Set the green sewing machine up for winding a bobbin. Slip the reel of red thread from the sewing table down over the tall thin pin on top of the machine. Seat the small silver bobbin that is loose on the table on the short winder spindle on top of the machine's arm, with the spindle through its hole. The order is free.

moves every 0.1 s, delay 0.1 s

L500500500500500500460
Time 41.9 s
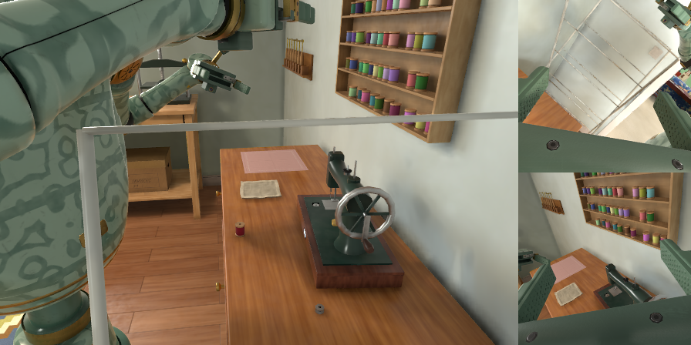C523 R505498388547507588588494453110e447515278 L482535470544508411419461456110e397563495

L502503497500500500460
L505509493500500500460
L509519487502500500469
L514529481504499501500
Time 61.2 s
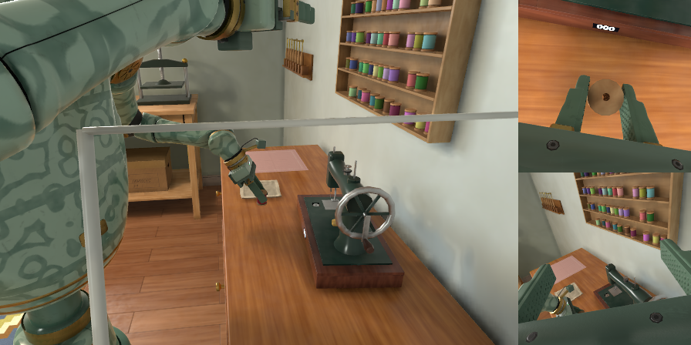C523 R505498388547507588588494453110e447515278 L506619477554584495492500400032e404564496

L533458486500505500500
L533458486500505500500
L533458486500506500500
L533458487500506500500
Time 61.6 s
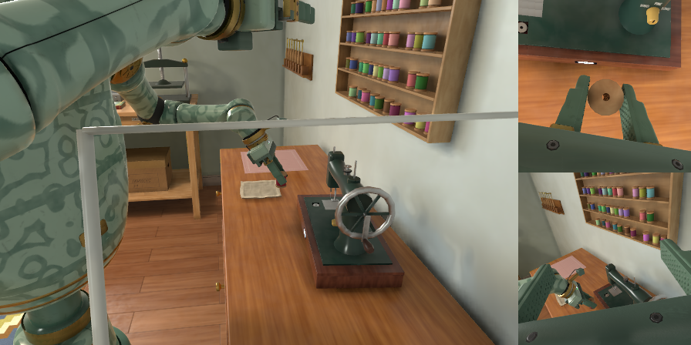C523 R505498388547507588588494453110e447515278 L518603472554584492485500401032e421558503

L533459487499506500500
L535460486499505500500
L537462485500506499500
L541466486500505499500e545478497
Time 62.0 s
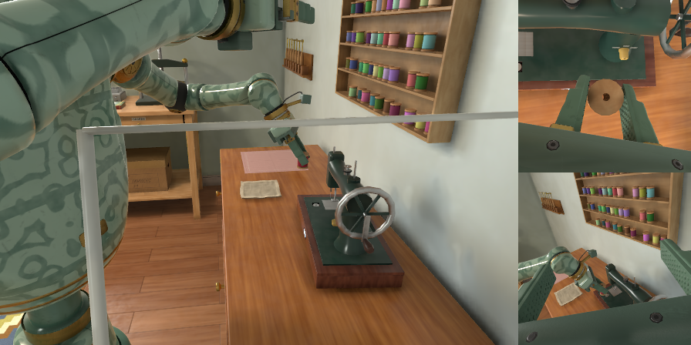C523 R505498388547507588588494453110e447515278 L534585466553584487477500403032e440549507

L543472487499504499500e544486490
L541481489499503500500e540495484
L537491490e533504480
L528498492500501499500e525508481
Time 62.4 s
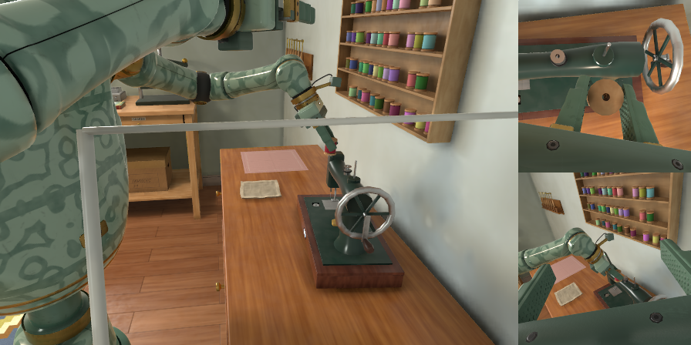C523 R505498388547507588588494453110e447515278 L551575461552584485472500404032e458542504

L519502494
L509503496
hold
hold
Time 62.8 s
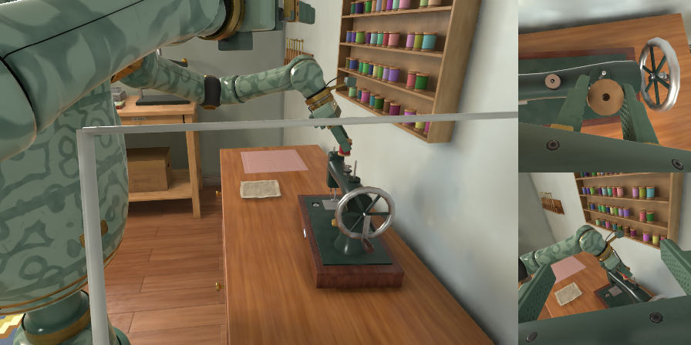C523 R505498388547507588588494453110e447515278 L558575459552584484471500404032e465544498

hold
L500500500
L501500500
L505500499
L511500498
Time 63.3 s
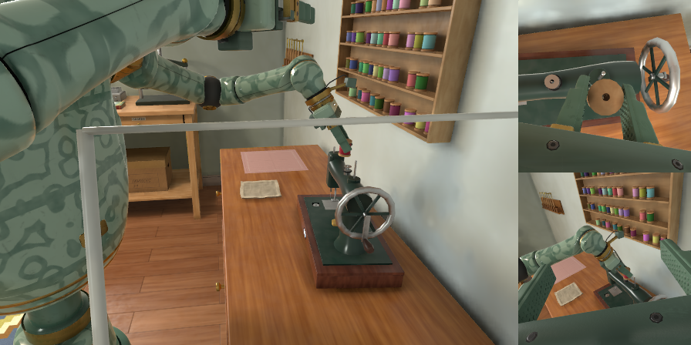C523 R505498388547507588588494453110e447515278 L558575459552584484471500404032e465545498

L515501496
L516502496
L512504497
L507506498
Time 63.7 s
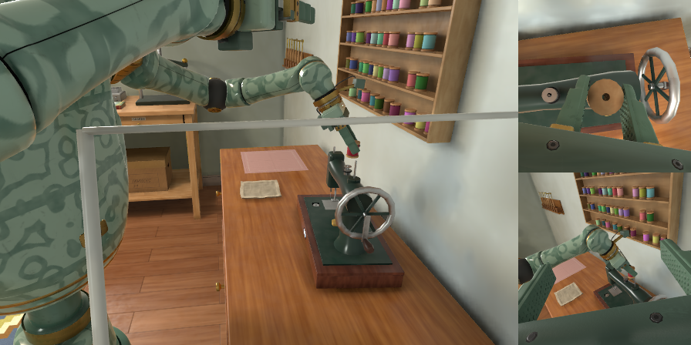C523 R505498388547507588588494453110e447515278 L564576458552584484471500404031e470546494

L502507500
L500507500
L500507500
L500507500
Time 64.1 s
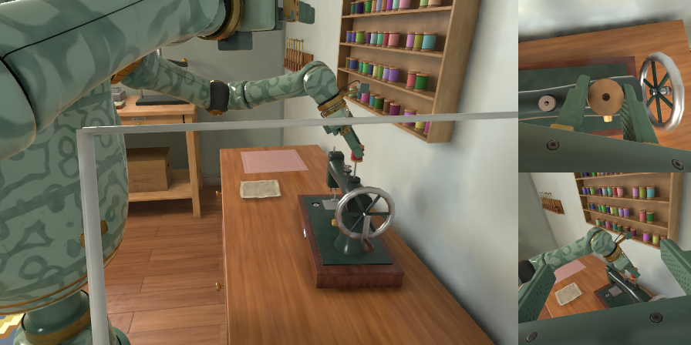C523 R505498388547507588588494453110e447515278 L566579457552584484471500404032e471547492

L500508500
hold
hold
L500504499
L500500499
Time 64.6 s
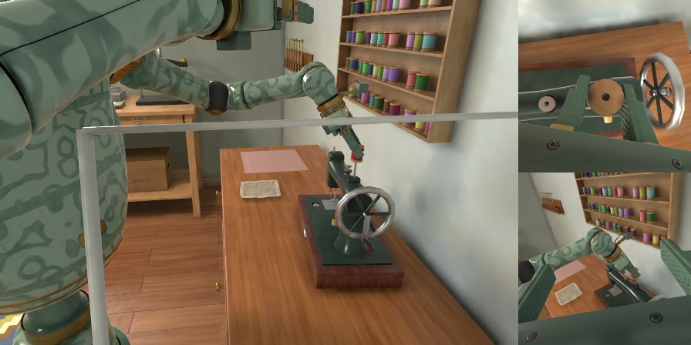C523 R504498388547507588588494453110e447515278 L566579457553583484471500404031e471547492

L499498499
L498498498
L498500499
L499503499
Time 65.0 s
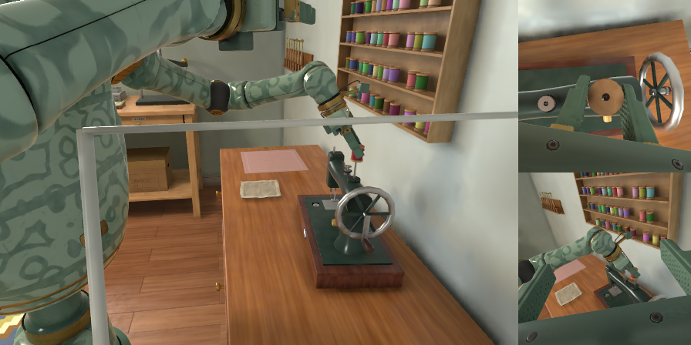C523 R505498388547507588588494453110e447515278 L566578457552584484471500404031e471547492

L500505500
L500505500
hold
L499500500
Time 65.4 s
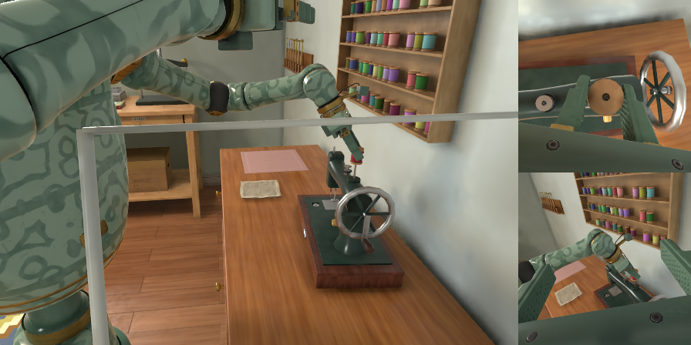C523 R505498388547507588588494453110e447515278 L566580457552584484471500404031e471548492

hold
hold
L500507500
L500515500
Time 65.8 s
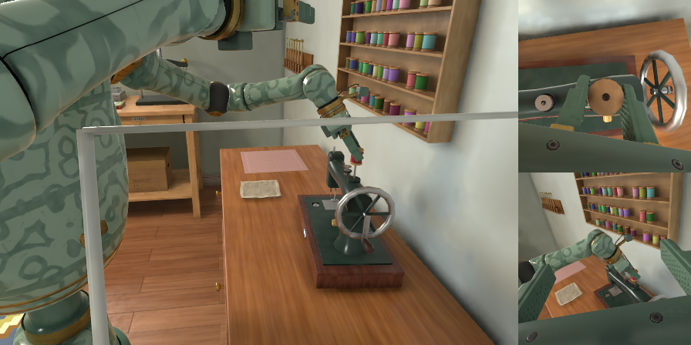C523 R505498388547507588588494453110e447515278 L565581457552584484471500404031e470548492

L500520500
L499521500
L499518500
L499513500
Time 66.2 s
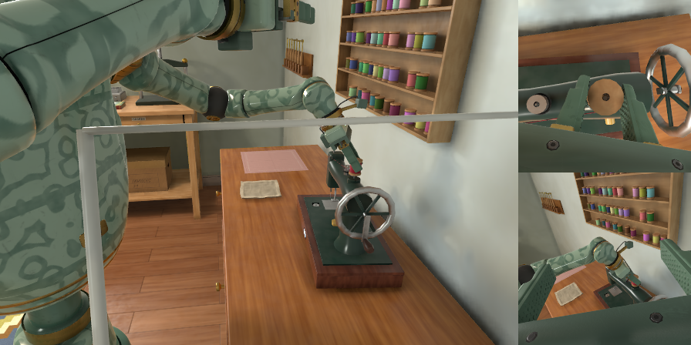C523 R505498388547507588588494453110e447515278 L565589457552584484471500404031e469551491

L500506500
hold
hold
hold
L500501500500500500510
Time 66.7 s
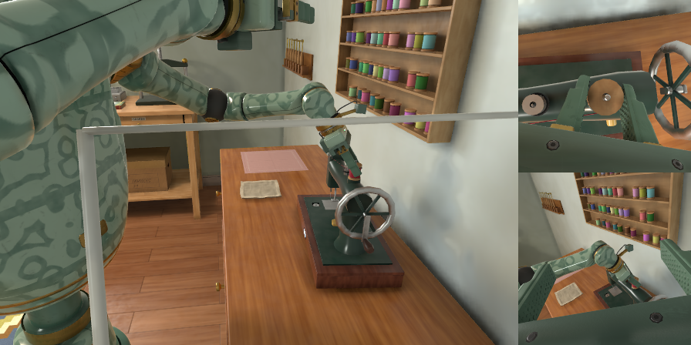C523 R505498388547507588588494453110e447515278 L565591457552584485471500404031e469552490

L500501500500500500507
hold
hold
L499498500499500500507
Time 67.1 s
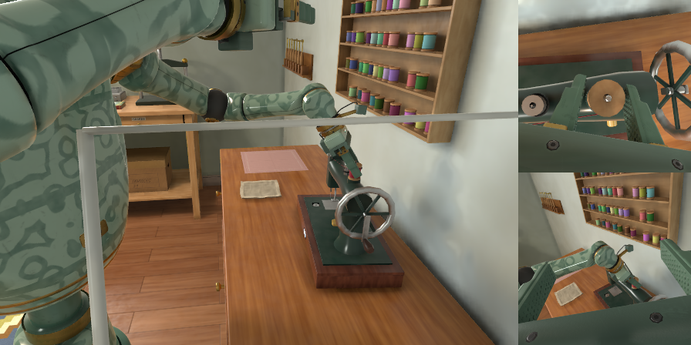C523 R505498388547507588588494453110e447515278 L566592457552584485471500404038e469552490

hold
L499499500500500500500
hold
L499499500
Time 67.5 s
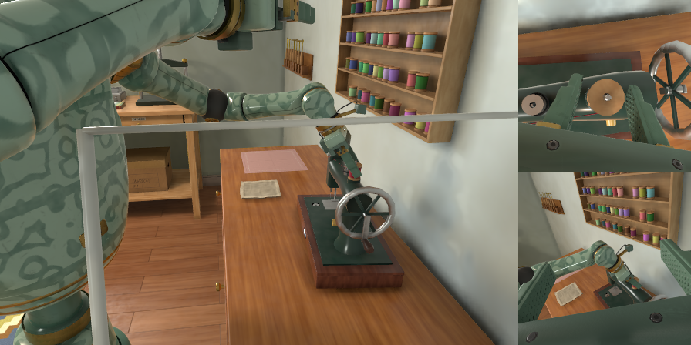C523 R505498388547507588588494453110e447515278 L565591457552584484471500404045e469552490

L498497501
L494493502e496500503
L489489503
L482482505
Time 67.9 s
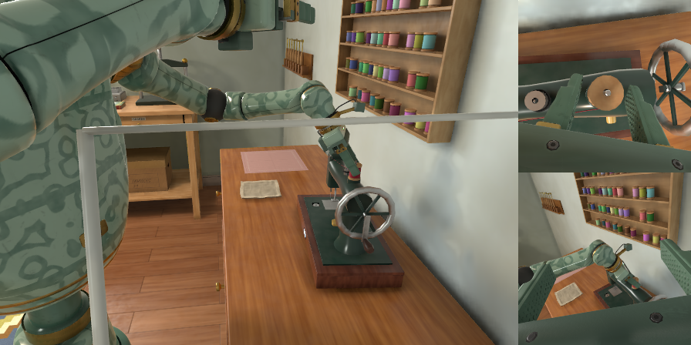C523 R505498388547507588588494453110e447515278 L564590457552584484471500404045e468552491

L475475507
L471470508
L470470508
L475475506
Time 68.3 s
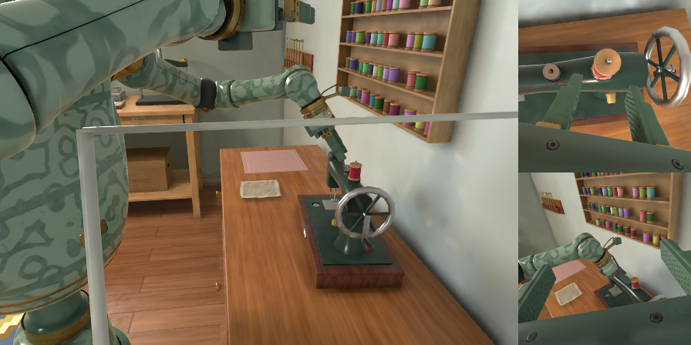C523 R505498388547507588588494453110e447515278 L554579461553583484472500404045e462546499

L482482504
L489489502
hold
hold
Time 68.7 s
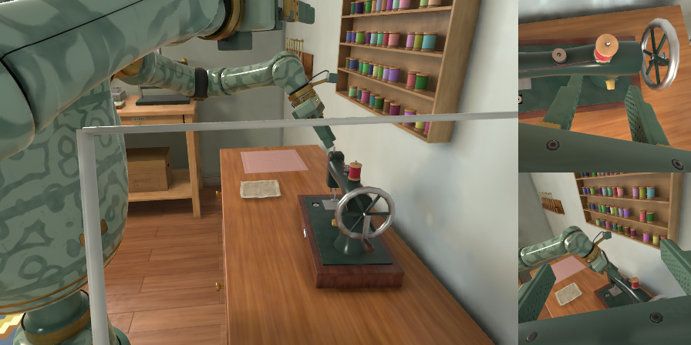C523 R505498388547507588588494453110e447515278 L547573462553583484472500404045e456540505

hold
hold
hold
hold
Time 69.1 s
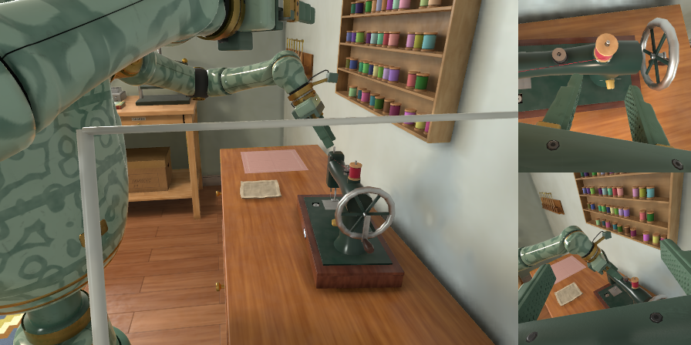C523 R505498388547507588588494453110e447515278 L547573462553584484472500404045e456539506

hold
hold
hold
hold
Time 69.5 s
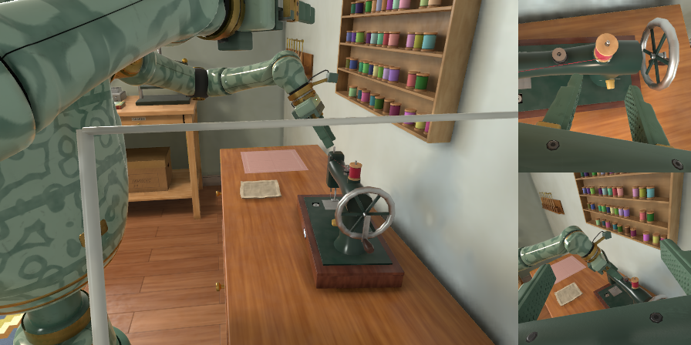C523 R505498388547507588588494453110e447515278 L547573462552584484472500404045e456539506

done
